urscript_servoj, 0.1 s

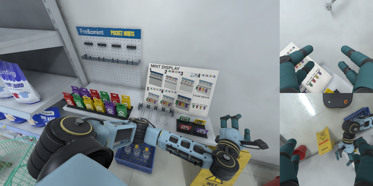R joints -13 147 46 101 -33 94 134, 375 -171 389, 0 0 -100, 0 100 0, 112, tips 19 -66 131, 19 66 131, -19 66 131, -19 -66 131. L joints 45 7 -73 93 -40 -74 128, 589 -54 170, 100 -3 -4, -4 -74 -67, 53, tips 19 36 131, 19 -33 131, -19 -33 131, -19 33 131. Torso joints 649. Base. Head 45 40. Camera 113 59 559, 54 54 -64, 71 -71 0
servoj([-0.2322, 2.5585, 0.8044, 1.7611, -0.5691, 1.6369, 2.3433]) # right
rq_move(0) # right
set_thumb([0.019, -0.066, 0.131]) # right
set_index([0.019, 0.066, 0.131]) # right
set_middle([-0.019, 0.066, 0.131]) # right
set_ring([-0.019, -0.066, 0.131]) # right
servoj([0.7841, 0.1151, -1.2733, 1.6209, -0.7019, -1.2970, 2.2258]) # left
rq_move(134) # left
set_thumb([0.019, 0.036, 0.131]) # left
set_index([0.019, -0.033, 0.131]) # left
set_middle([-0.019, -0.033, 0.131]) # left
set_ring([-0.019, 0.033, 0.131]) # left
set_torso([0.649])
set_base([0.000, 0.000, 0.0000])
set_head([0.7862, 0.6971])

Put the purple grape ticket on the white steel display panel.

servoj([-0.2324, 2.5581, 0.8040, 1.7624, -0.5696, 1.6355, 2.3436]) # right
servoj([0.7194, 0.0583, -1.2313, 1.6127, -0.7157, -1.4328, 2.3219]) # left
rq_move(104) # left
set_thumb([0.019, 0.042, 0.131]) # left
set_index([0.019, -0.041, 0.131]) # left
set_middle([-0.019, -0.041, 0.131]) # left
set_ring([-0.019, 0.041, 0.131]) # left
set_base([0.000, 0.000, -0.0005])
set_head([0.7842, 0.6973])
